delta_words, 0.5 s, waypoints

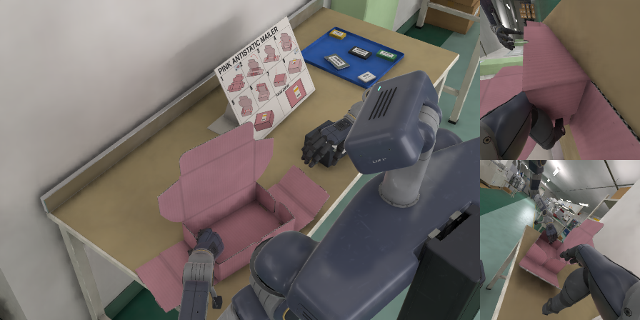R 251 1110 1143, -39 88 -27, -72 -47 -50, 96, tips 15 -11 123, 21 103 125, 4 104 125, -13 104 123, -29 100 105. L -109 1213 909, -53 61 58, -74 0 -67, 0, tips 14 -36 107, 19 -50 108, 7 -46 60, -10 -43 56, -22 -42 51. Base. Camera 1241, 0 69 72, 100 -1 0

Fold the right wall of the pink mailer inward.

R right 19 down 23 near 2 tipnear 1 cw 9 close 24t500517502i500489501m500489500r500489499l501493503 L left 1 down 7 near 1 tipaway 0t509475481i505519483m500502503r500501500l501500500 B500500500
